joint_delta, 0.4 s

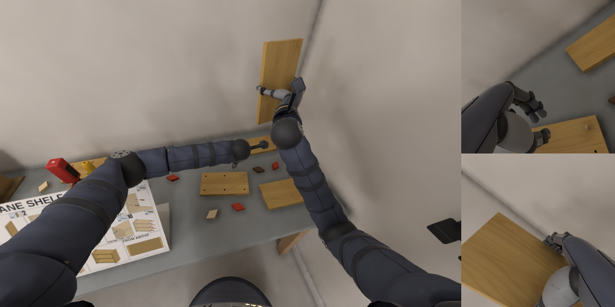R joints 35 12 -28 117 -29 -71 129, 646 -142 440, 91 42 0, 42 -91 0, 96, tips 15 -10 121, 21 119 116, 3 120 116, -13 119 114, -28 112 97. L joints 70 10 -91 81 33 -86 96, 593 -6 109, 1 0 -100, -94 -33 -1, 15, tips 16 -32 124, 24 -62 125, 6 -62 125, -10 -40 66, -21 -39 60. Torso joints 782. Base. Head 0 47. Camera 129 0 673, 68 0 -73, 0 -100 0

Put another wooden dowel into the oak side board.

R500499499502498498499500t502525504i501487505m501495501r501495502l500500500 L552648533690555436486501t500500500i500501500m500500500l500499500 B500500500 E499500
